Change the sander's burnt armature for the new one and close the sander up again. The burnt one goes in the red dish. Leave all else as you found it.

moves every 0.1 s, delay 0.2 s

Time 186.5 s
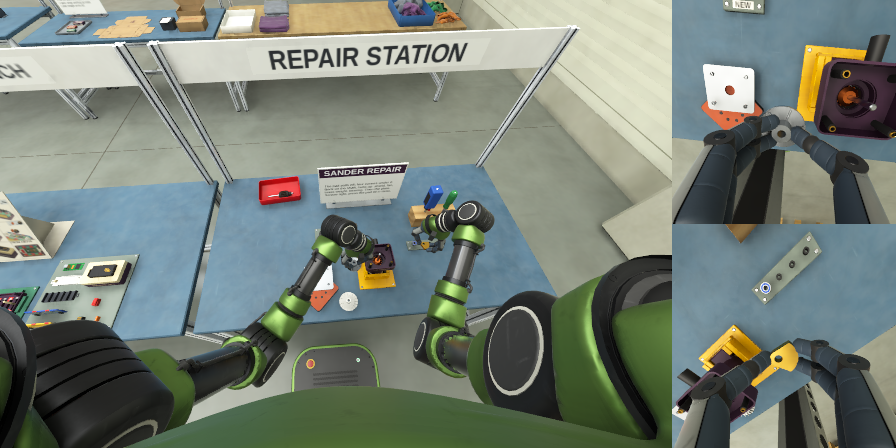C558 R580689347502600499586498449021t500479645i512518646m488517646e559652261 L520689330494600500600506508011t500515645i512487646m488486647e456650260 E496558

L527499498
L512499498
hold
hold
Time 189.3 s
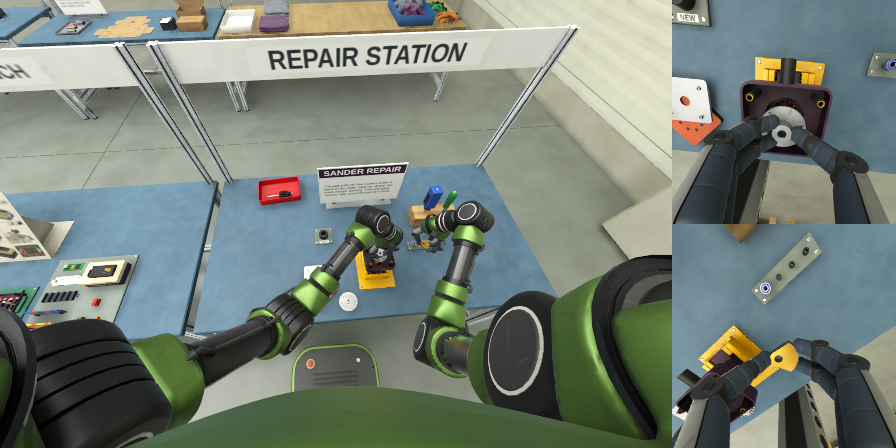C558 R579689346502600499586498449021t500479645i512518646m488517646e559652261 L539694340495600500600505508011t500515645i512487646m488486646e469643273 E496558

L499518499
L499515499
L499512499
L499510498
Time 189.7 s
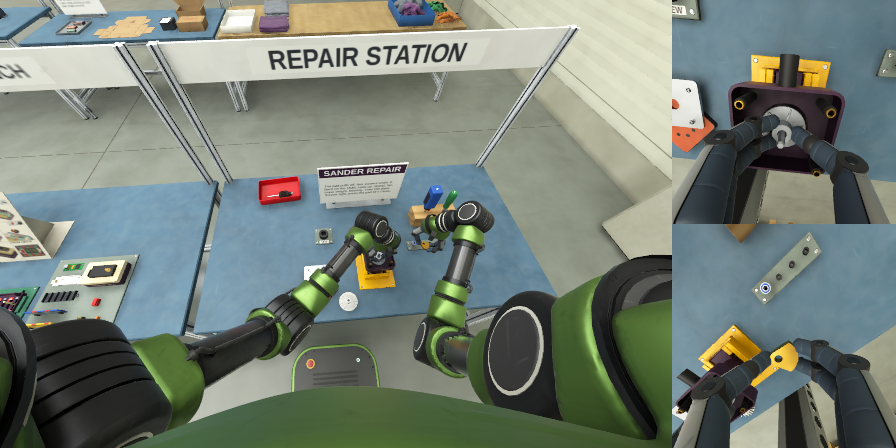C558 R579689346502600499586498449021t500479645i512518646m488517646e559652261 L539701340495600499600505508011t500515645i512487647m488487646e469643272 E496558

L499508498
hold
hold
hold
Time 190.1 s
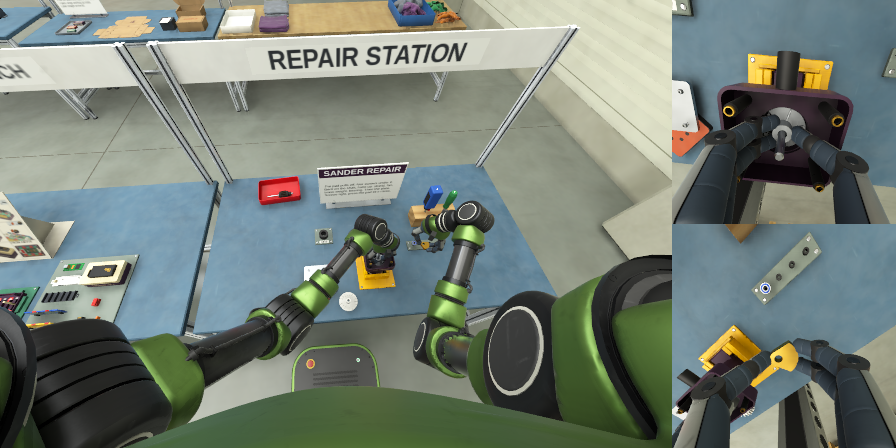C558 R579689346502600499586498449021t500479645i512518646m488517646e559652261 L539704340495600500600505508011t500515645i512487647m488487646e469643273 E496558

Lt500495498i500503499m500504499
Lt500499500i500501500m500500501
Lt500502500i500499500m500499500
Lt500503500i500497500m500498499
Lt500504500i500496500m500496499
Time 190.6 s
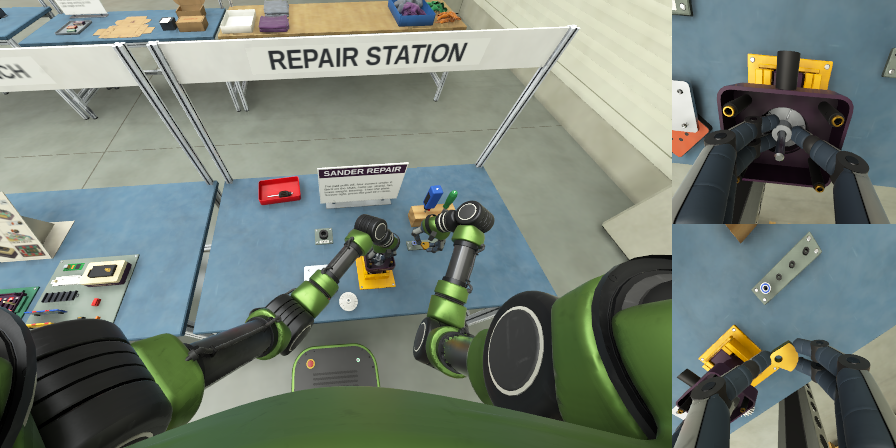C558 R579689346502600499586498449021t500479645i512518646m488517646e559652261 L539704340495600500600505508012t500515645i512486647m488486647e469643273 E496558

Lt500507501i500492500m500493500
Lt500508501
Lt500510501i500493500m500494501
L499500499t500511501i500493500m500493501
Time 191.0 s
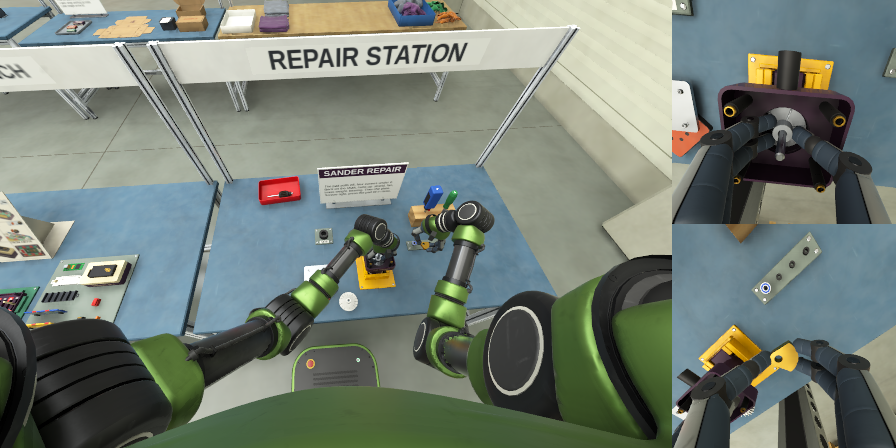C558 R579689346502600499586498449021t500479645i512518646m488517646e559652261 L539704340495600500600505508017t500517644i512483647m488483646e469643273 E496558

Lt500512502i500492501m500492502
Lt500513502i500491501m500491502
Lt500514503i500490502m500490503
Lt500515503i500489502m500488503
Lt500516504i500488503m500487503
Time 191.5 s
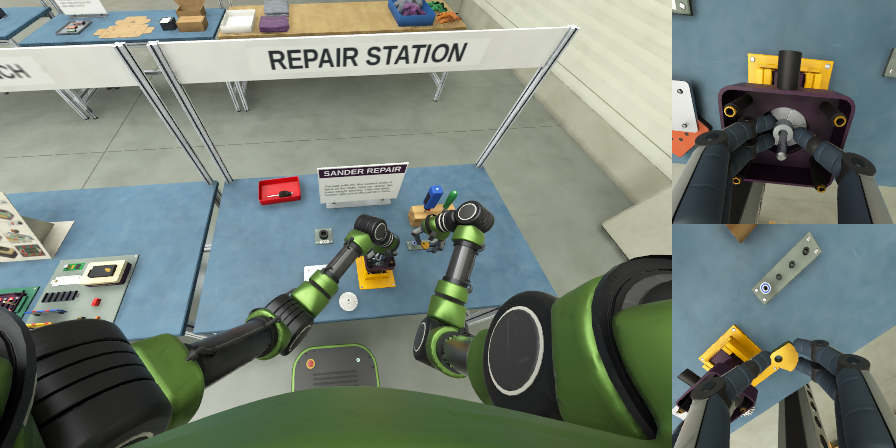C558 R580689347502600499586498449021t500479645i512518646m488517646e559652261 L539704340495600499600505508018t500518643i512482645m488483645e469643273 E496558

L499495499t500518504i500487503m500486503
L499486499t500519504m500485503
L498473498t500519504i500485503m500484503
L497461495t500517503m500487503
L489461486t500497499i500502499m500503499
L476473471t500484497i500511498m500512498
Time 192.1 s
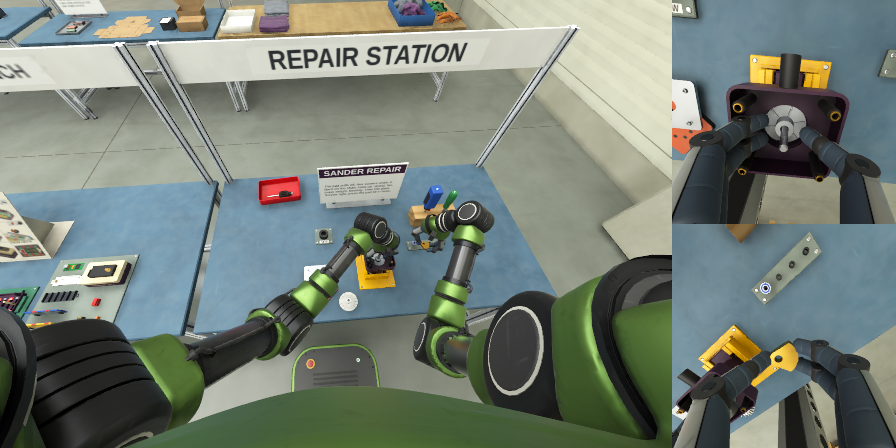C558 R580689346502600499586498449021t500479645i512518646m488517646e559652261 L539700340495600500600505508041t500530647i512472647m488472648e469643272 E496558

L463488456t500494498i500505499m500507498
L456497449t500497499
L454502447t500496499i500502499m500503499
L455508449t500497500i500503500m500503500
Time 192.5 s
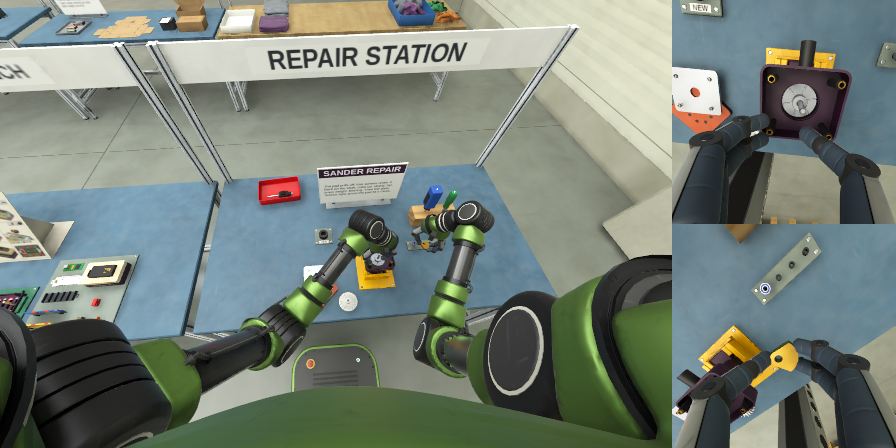C558 R579689346502600499586498449021t500479645i512518646m488517646e558652261 L531690330495600500600505508032t500526645i512476646m488477646e459649261 E496558

L460521454t500496500i500504500m500504500
L468537463t500497501i500504501m500504501
L476550472t500496500i500504500
L483555480t500499500i500501500m500501500
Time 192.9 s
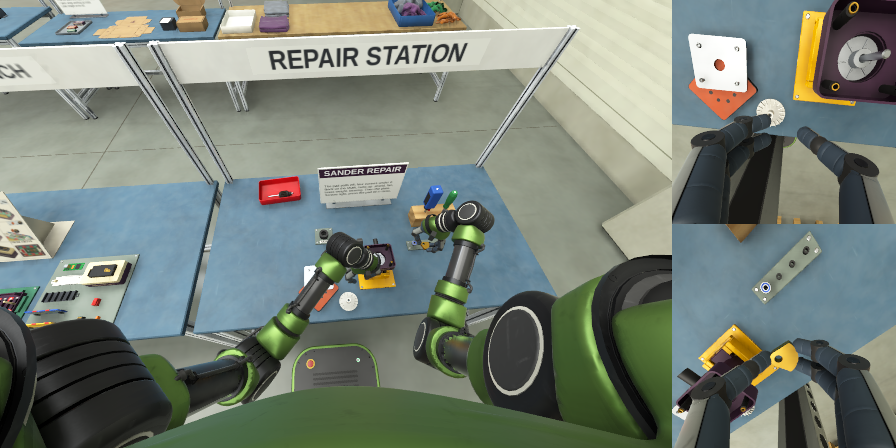C558 R580689347502600499586498449021t500479645i512518646m488517646e559652262 L516694314495600500600505508026t500522645i512479646m488480646e446653245 E496558

L489551486t500494498i500504498m500505498
L494542492t500498500i500501500m500502500
L497529496t500495499i500504499m500504499
Lt500493497i500506498m500506498
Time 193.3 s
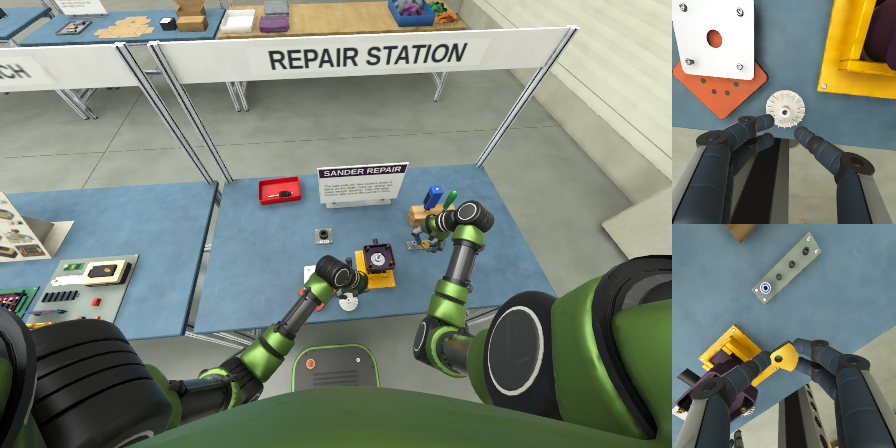C558 R580689347502600499586498449021t500479645i512518646m488517646e559652262 L511712308495600499600505508018t500518645i512482646m488484646e441653239 E496558

L499506499t500501501i500500501m500498501
hold
Lm500496501
hold
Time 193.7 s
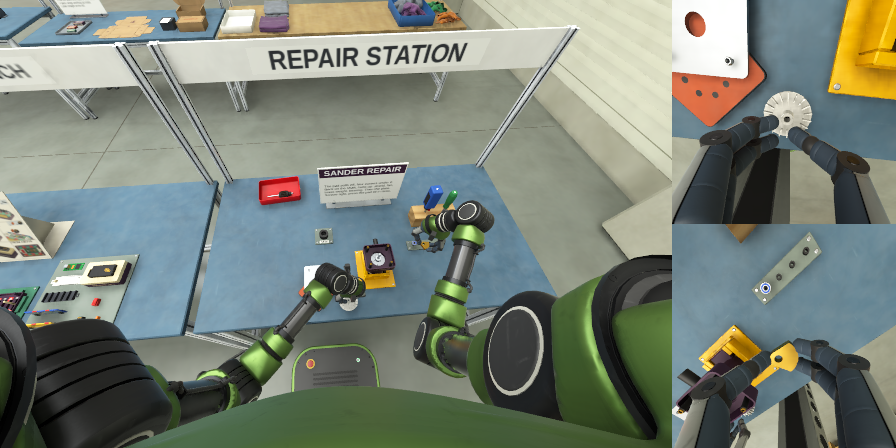C558 R580689347502600499586498449021t500479645i512518646m488517646e559652261 L510718307495600500600505508010t500513643i512486645m488487645e441653239 E496558

hold
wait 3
L501506500
L503514500
L503519500
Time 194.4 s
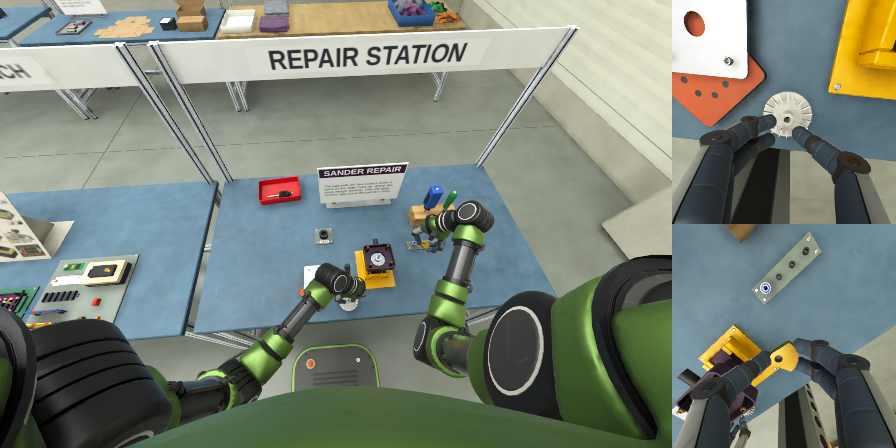C558 R580689347502600499586498449021t500479645i512518646m488517646e559652262 L510718307495600500600505508017t500518646i512483647m488483646e441653239 E496558

L502518500
L500515499
L500511499
L499507499
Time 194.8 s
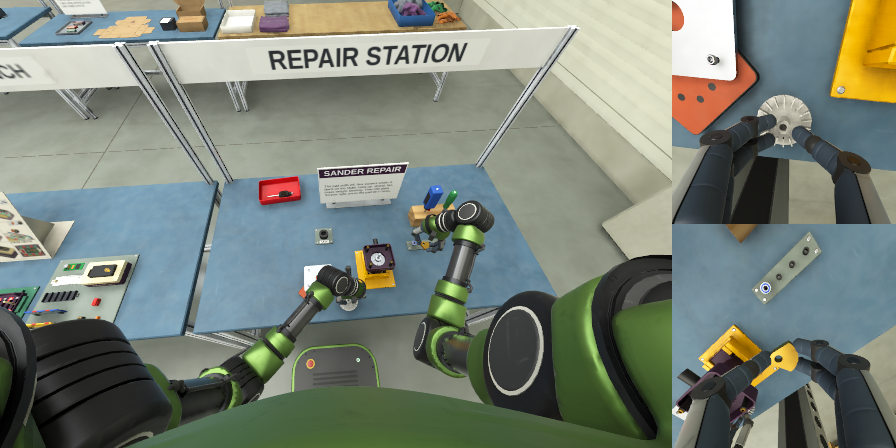C558 R580689347502600499586498449021t500479645i512518646m488517646e559652261 L511724308495600499600505508017t500518646i512483647m488483646e442653241 E496558

hold
L499500499
Lt500496500i500504500m500503500
Lt500495500i500505500m500504500
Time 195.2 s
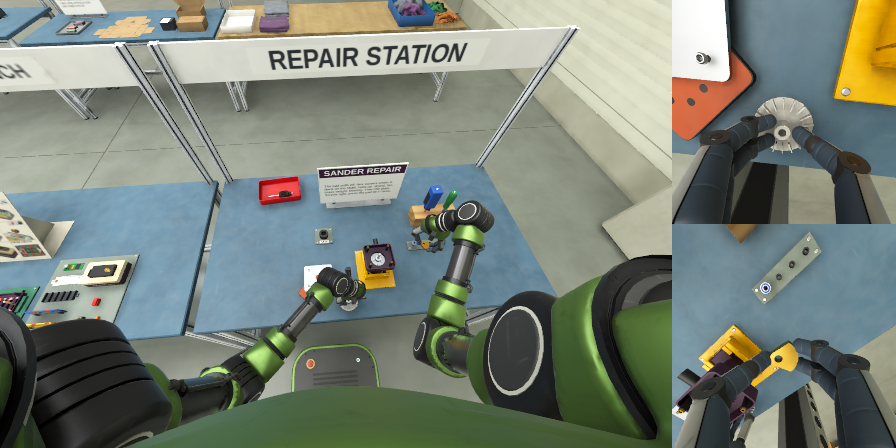C558 R580689347502600499586498449021t500479645i512518646m488517646e559652262 L511727308495600499600505508017t500518646i512483647m488483646e443653241 E496558

Lt500495500i500505500m500504500
Lt500495500i500506500m500504500
Lt500499500i500501500m500499500
Lt500496498i500503498m500502499
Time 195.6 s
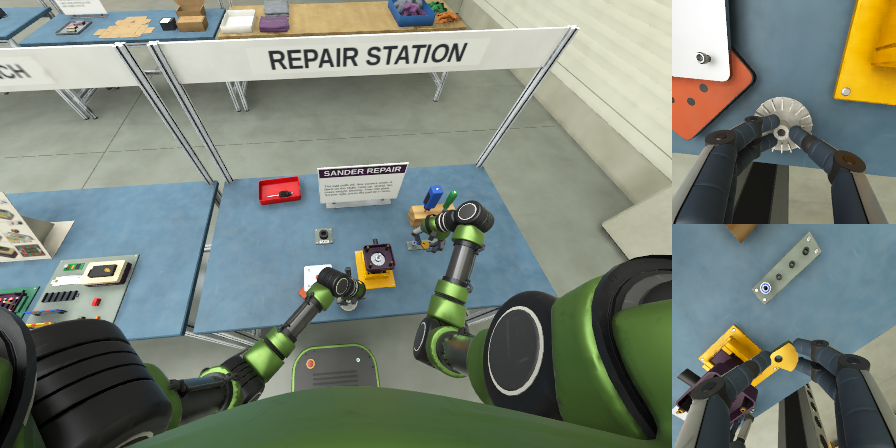C558 R580689347502600499586498449021t500479645i512518646m488517646e559652261 L511727307495600500600505508009t500513646i512487647m488487647e443653241 E496558

Lt500493496i500505497m500505498
hold
Lt500494498i500506498
Lm500505498
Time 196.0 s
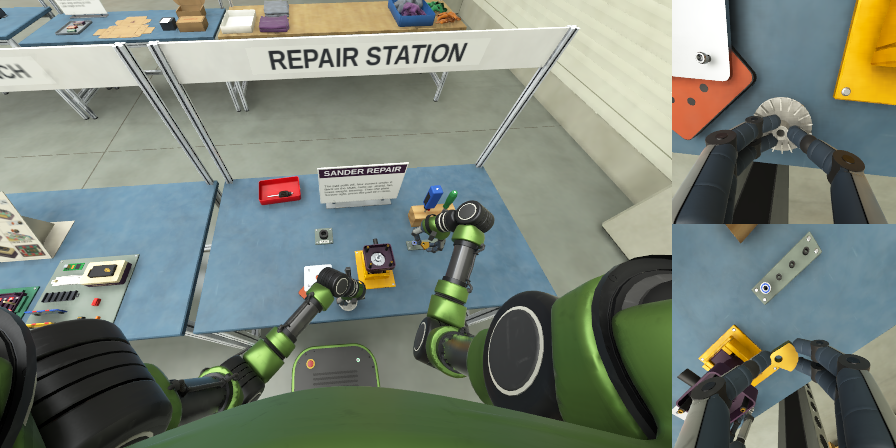C558 R580689347502600499586498449021t500479645i512518646m488517646e559652262 L511727307495600500600505508007t500512645i512488646m488487646e443653241 E496558

hold
L499496499
L499491499
L499480499
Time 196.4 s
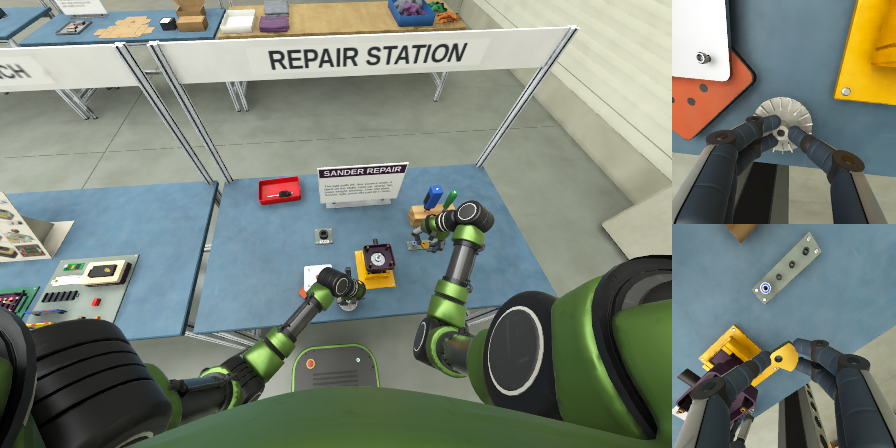C558 R580689347502600499586498449021t500479645i512518646m488517646e559652261 L511726307495600500600505508007t500512645i512488646m488487646e443653241 E496558

L500469499
L500455499
L500446499
L499440499
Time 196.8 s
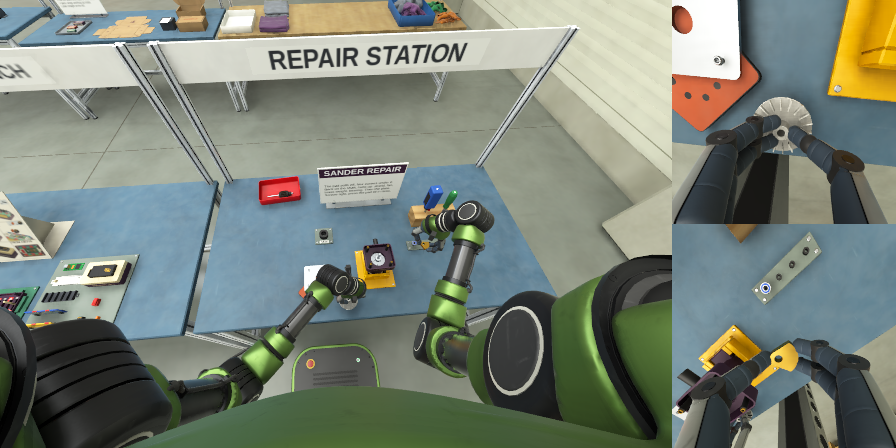C558 R580689347502600499586498449021t500479645i512518646m488517646e559652261 L511717307495600500600505508007t500512645i512488646m488487646e442653240 E496558

L501440500
L506443507
L513450515
L523465526
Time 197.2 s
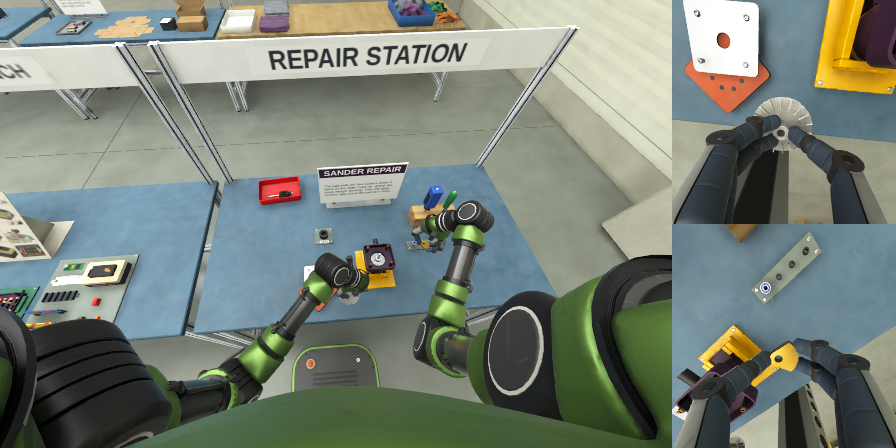C558 R580689347502600499586498449021t500479645i512518646m488517646e559652262 L512697308495600500600505508007t500512645i512488646m488487646e443653241 E496558

L530481534
L535493539
L536497539
L532498535
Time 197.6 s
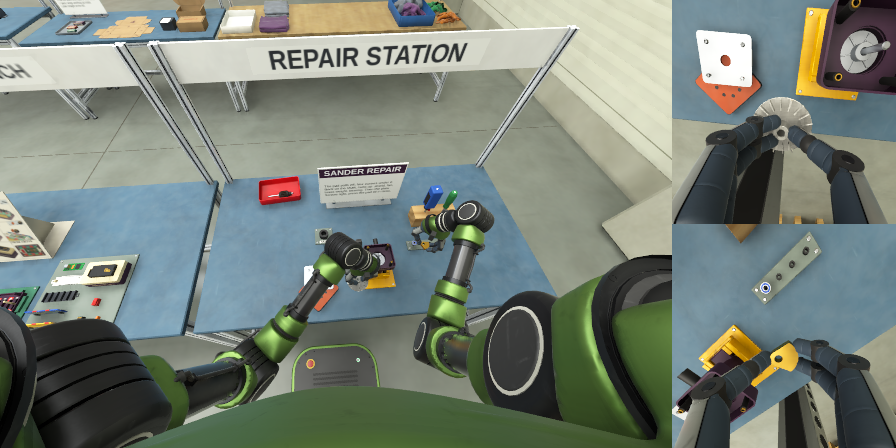C558 R580689347502600499586498449021t500479645i512518646m488517646e559652262 L520688317495600499600505508007t500512645i512488646m488487646e450652249 E496558

L526498529
L515499518
L507499508
hold
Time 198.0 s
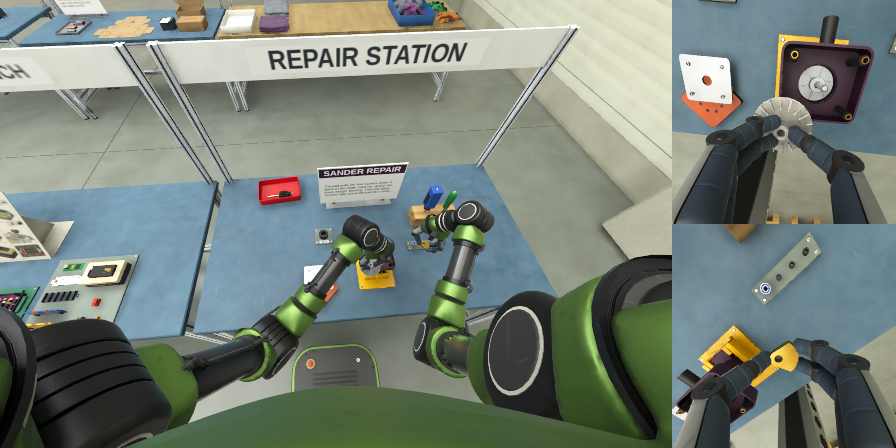C558 R579689346502600499586498449021t500479645i512518646m488517646e558652261 L531688329494600499600506508007t500512645i512488646m488487646e462648263 E496558

hold
hold
hold
hold
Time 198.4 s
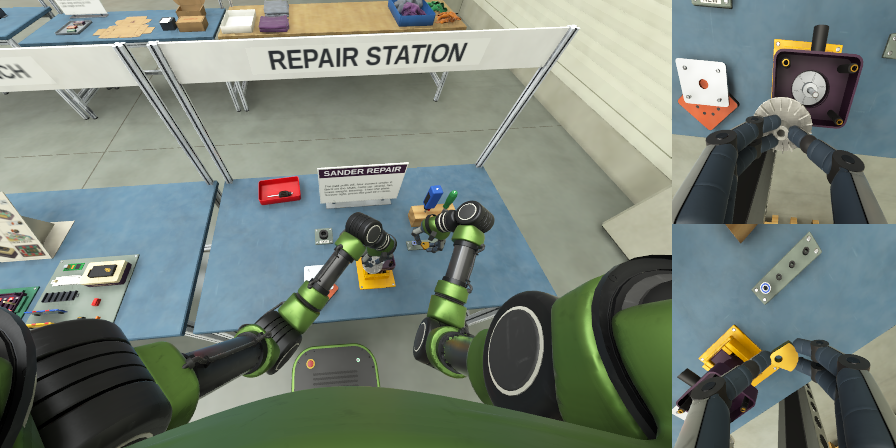C558 R579689347502600499586498449021t500479645i512518646m488517646e559652261 L532688330495600500600505508007t500512645i512488646m488487646e462648264 E496558

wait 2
L506500508
L513501518
L520501526
L520502527
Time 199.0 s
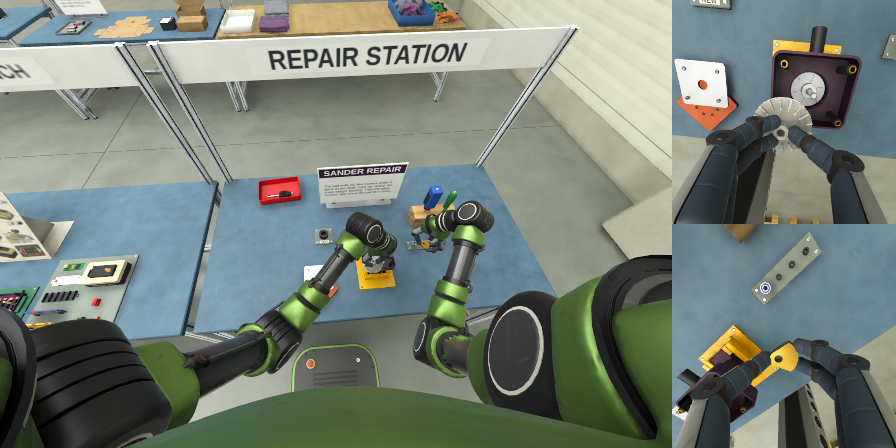C558 R580689347502600499586498449021t500479645i512518646m488517646e559652261 L534688333495600500600505508007t500512645i512488646m488487646e464647266 E496558

L515504520
L508506511
L502508503
L499508499
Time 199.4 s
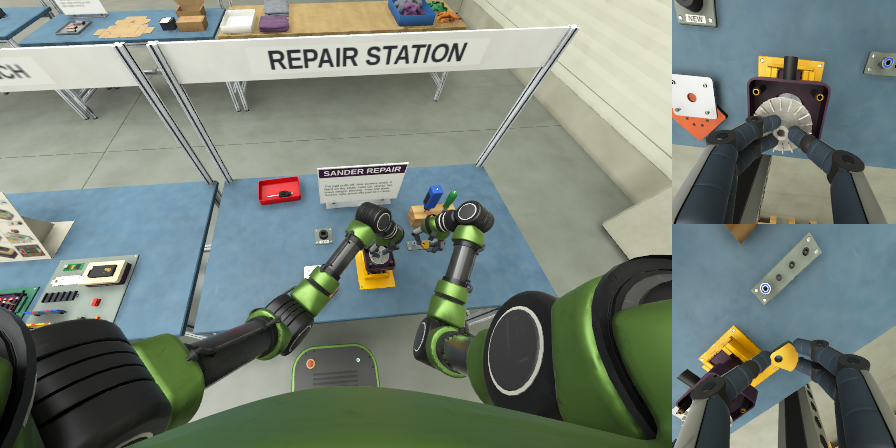C558 R579689346502600499586498449021t500479645i512518646m488517646e558652261 L539689340494600499600506508007t500512645i512488646m488487646e469643272 E496558

hold
hold
hold
hold
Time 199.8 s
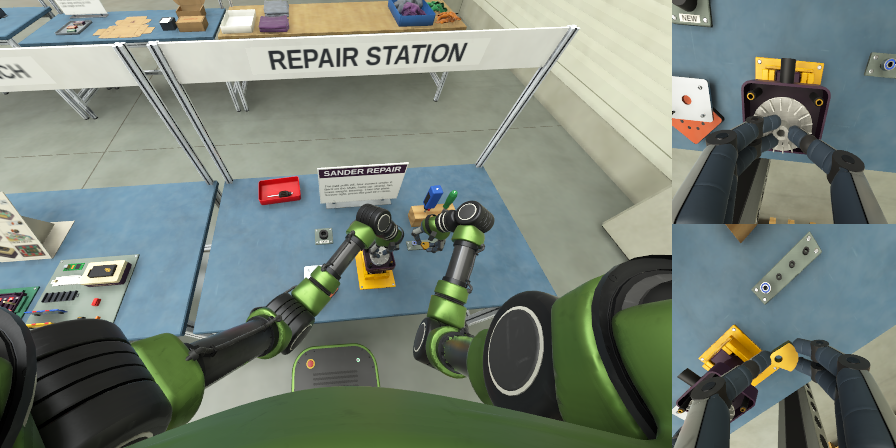C558 R579689346502600499586498449021t500479645i512518646m488517646e559652261 L540692340495600499600505508007t500512645i512488646m488487646e470643273 E496558

L499506499
L499512499
L498515498
L499513499
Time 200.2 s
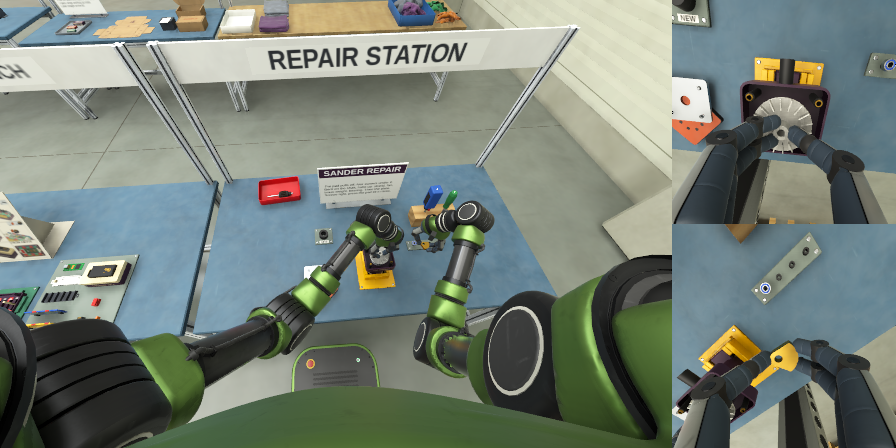C558 R579689346502600499586498449021t500479645i512518646m488517646e559652261 L540693340495600500600505508007t500512645i512488646m488487646e469643273 E496558

L499511499
L499510499t500496498i500504499m500504499
Lt500499500i500501500m500501500
Lt500501500i500499500m500499500
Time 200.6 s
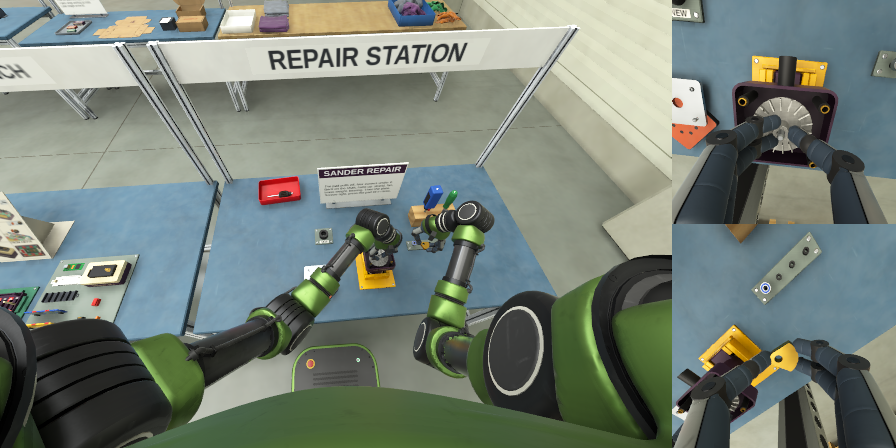C558 R579689346502600499586498449021t500479645i512518646m488517646e559652261 L540698340495600499600505508008t500512645i512488647m488487646e469643273 E496558

Lt500502500i500498500m500498500
Lt500503500i500497500m500496500
Lt500504500i500495500m500495500
Lt500509500i500492500m500493500
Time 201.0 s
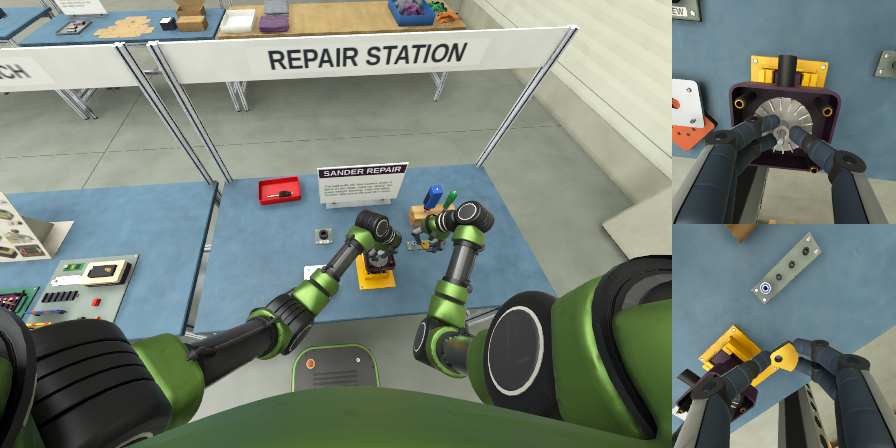C558 R579689346502600499586498449021t500479645i512518646m488517646e559652261 L540699340495600500600505508011t500514645i512487647m488486646e469643273 E496558

Lt500507500m500495500
Lt500506500
Lt500505500i500496500m500498500
Lt500505500
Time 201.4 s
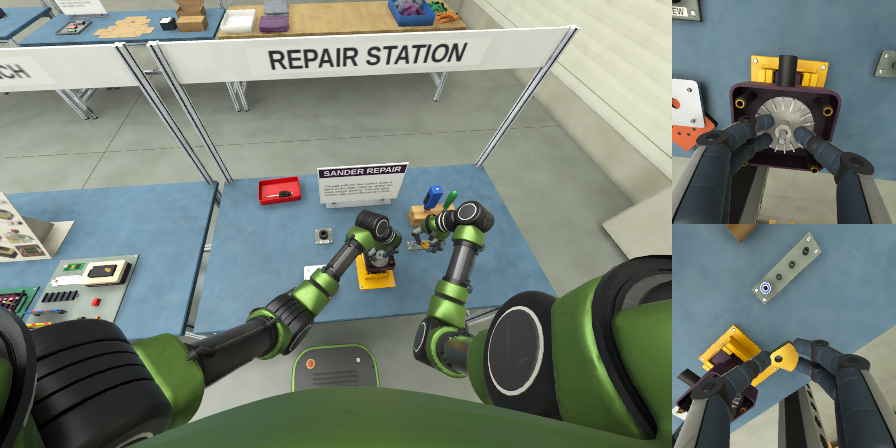C558 R579689346502600499586498449021t500479645i512518646m488517646e559652261 L540699340495600500600505508023t500520645i512481646m488479646e469643273 E496558

Lt500505501i500497500
L500499499
L500491499t500505502
L498481499t500511501i500495500m500495500
L488473497t500520500i500487500m500486500
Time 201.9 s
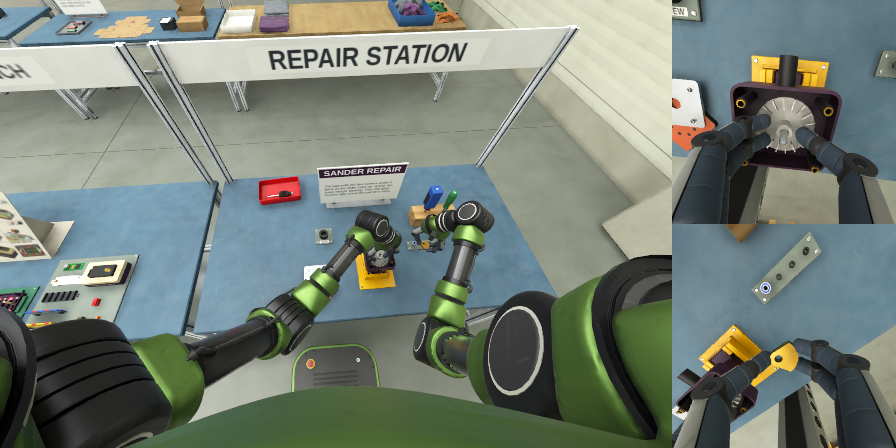C558 R580689347502600499586498449021t500479645i512518646m488517646e559652261 L540699340495600500600505508027t500522644i512477646m488478646e469643273 E496558

L473471494t500520499i500480500m500479500
L455479490500499499500t500522500i500476500m500474500
L442489487500500498500t500523500i500474500m500473500
L434496486500500498500t500525500i500473500m500472500
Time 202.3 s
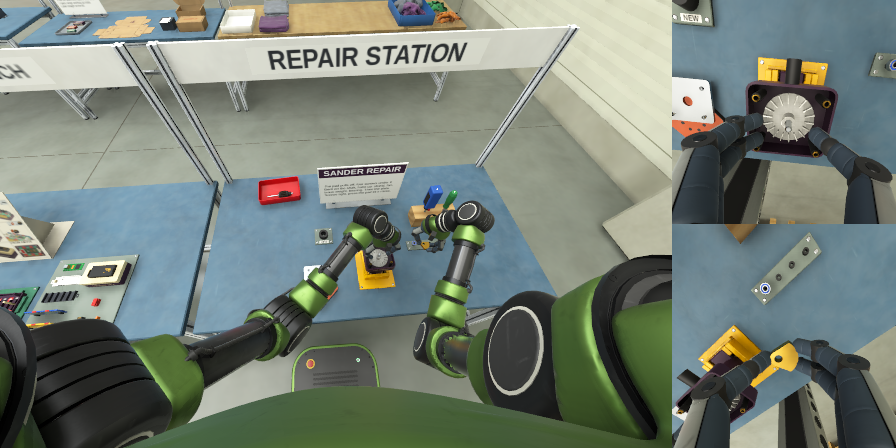C558 R579689346502600499586498449021t500479645i512518646m488517646e558652261 L536692340495600500600505508056t500539645i512466647m488466646e467644271 E496558

R497499498500499500500 L432499486500500498500t500519500i500479500m500479500
R491500495500494500500 L432501486500500498500i500488499
R483500491500488499500 L433504486500500498500
R474500486500483499500 L437512487
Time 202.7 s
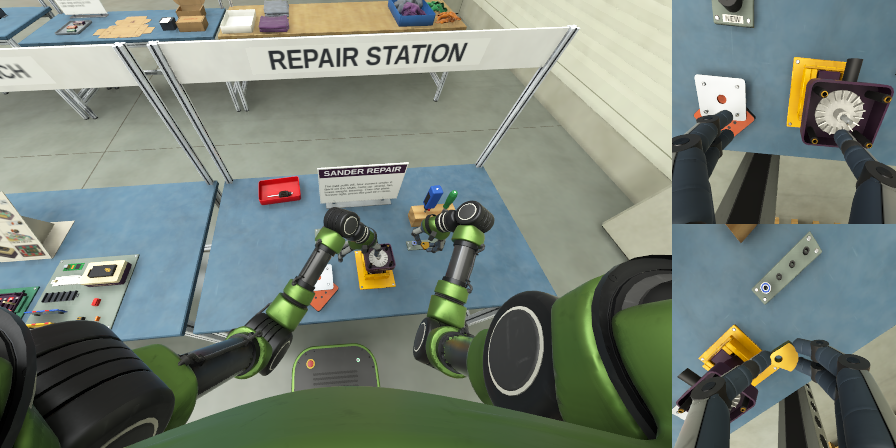C558 R579689346502600499586498450021t500479645i512518646m488517646e559652261 L513689336498600500600502508122t500570646i512431647m488431647e453650259 E496558

R470500484500481500500 L443522488500500499500
R468500483500480500500 L455534490
R468500483500479500500 L465543492
R468500484500479500500 L475549494
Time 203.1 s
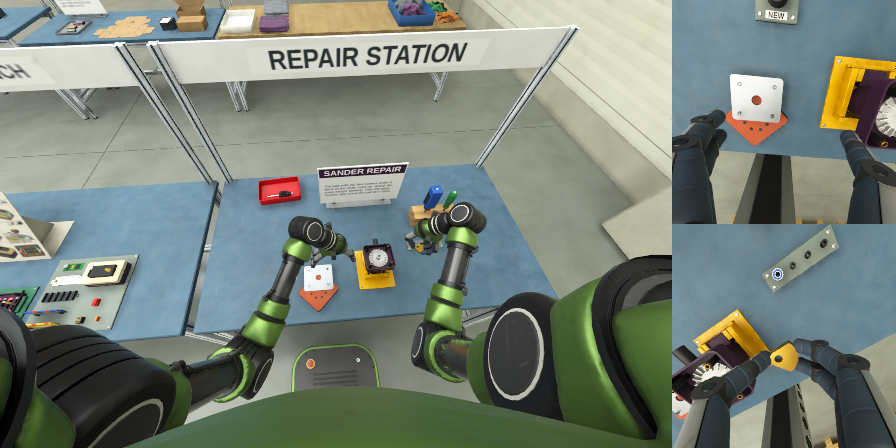C558 R572689343503600499593497464021t500479645i512518646m488517646e557652258 L494692332500600500600500508126t500572646i512429647m488429647e446652251 E496558

R469501484500479500500 L481550496
R470502486499483500500 L485546497
R471503487500488500500 L488538497
R472505489 L492524497
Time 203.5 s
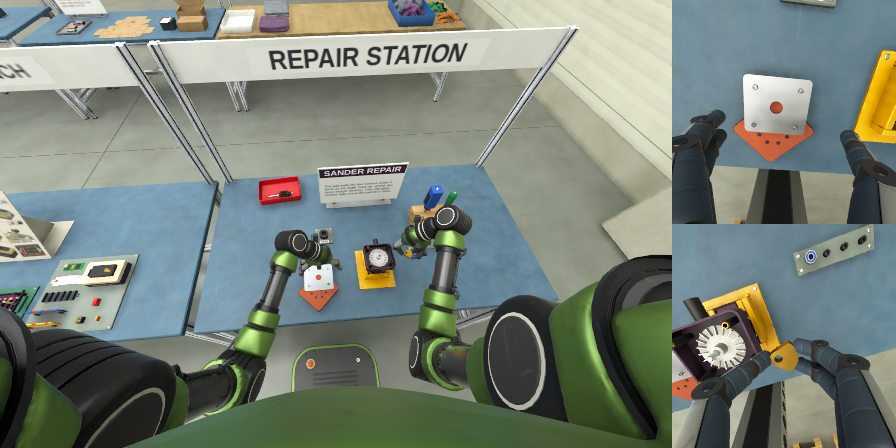C558 R562690338503600500599497489021t500479645i512518646m488517646e555653255 L484708330501600500600499508126t500572646i512429646m488429647e444653245 E496558

R474505491500498501500
R483503494
R491501497
hold
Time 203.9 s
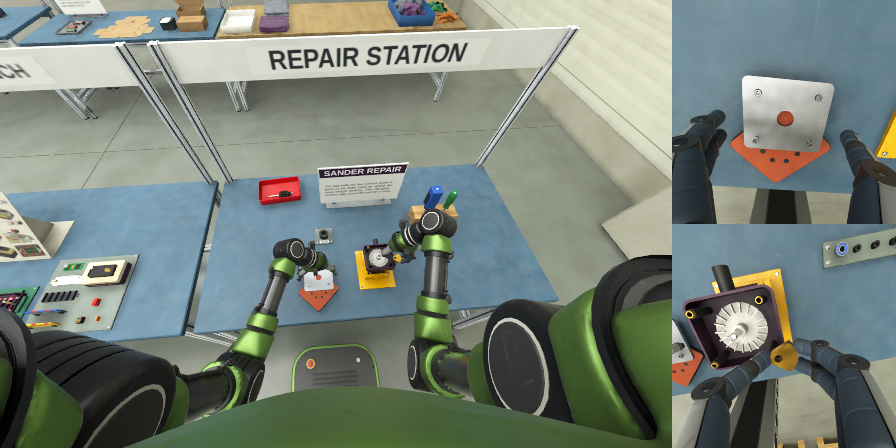C558 R552691334504600500600496499021t500479645i512518646m488517646e553653251 L481718330500600500600500508126t500572646i512429646m488429647e443653245 E496558

hold
hold
hold
hold
hold
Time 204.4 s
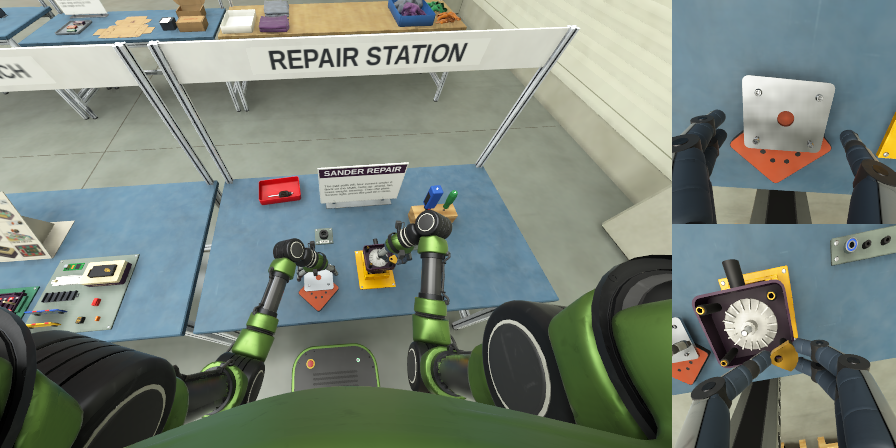C558 R550692334503600500600497499021t500479645i512518646m488517646e553653250 L481718330500600500600500508126t500572646i512429646m488429647e443653245 E496558

hold
R491500505
R482501511
R476501516
R476502516
R483503511
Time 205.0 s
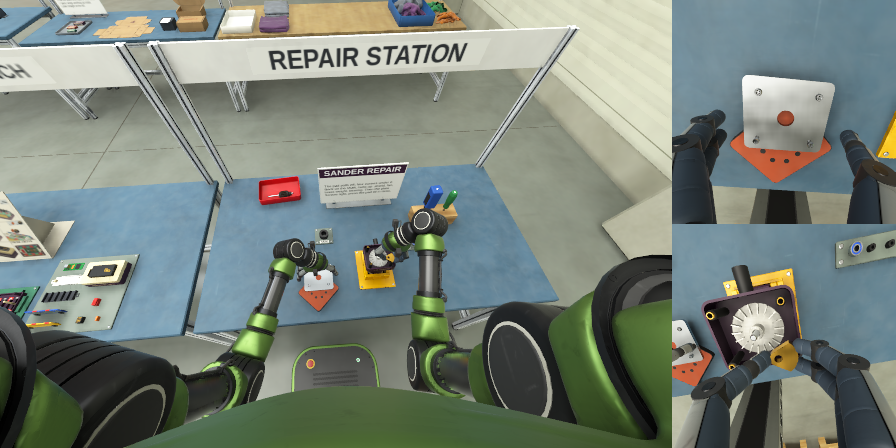C558 R546692336503600500600497499021t500479645i512518646m488517646e553653251 L481718330500600500600500508126t500572646i512429646m488429647e443653245 E496558

R491506505
R497507501
R499507499
R500506499t500517494m500485494 L500500499
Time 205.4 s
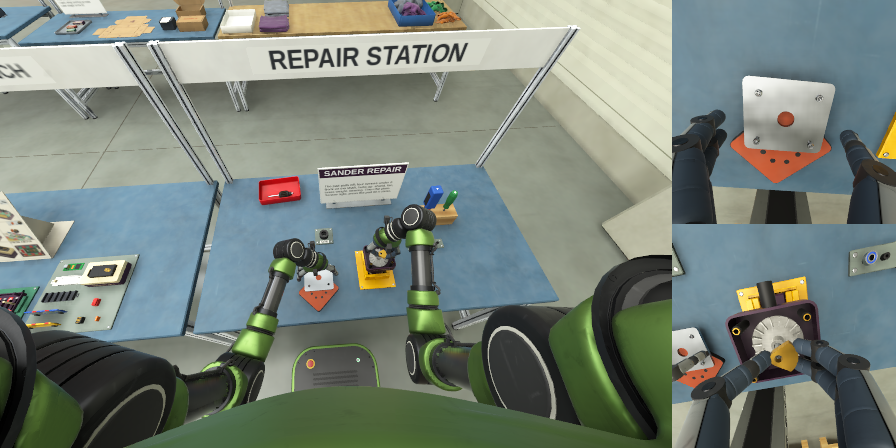C558 R541694340503600500600497499021t500479645i512518646m488518646e553653255 L481718330500600500600500508126t500572646i512429646m488429647e444653244 E496558

Rt500520493i500481493m500483493
R500504499t500522491i500479491m500483493
Rt500517494i500483493m500489496
Rt500516495i500484494m500490496
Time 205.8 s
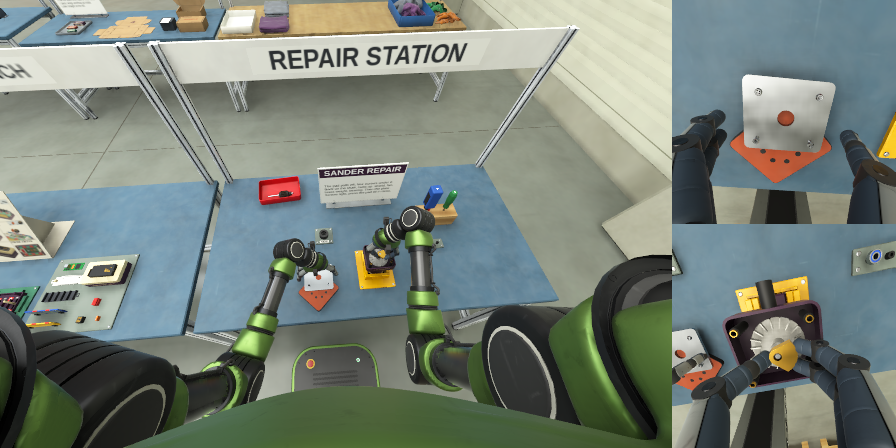C558 R541696340503600500600497499020t500480645i512518646m488515645e553653255 L481719330500600500600500508126t500572646i512429646m488429647e443653245 E496558

hold
hold
hold
R500499499
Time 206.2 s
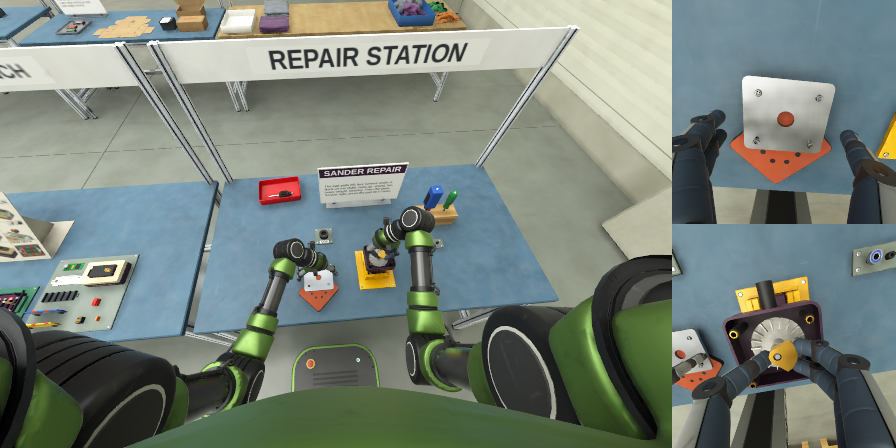C558 R541696340503600500600497499020t500479645i512518646m488515645e553653255 L481719330500600500600500508126t500572646i512429646m488429647e443653245 E496558

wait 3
R500501498
R500504498
R500507499
R499507499t500513496i500488496m500493498
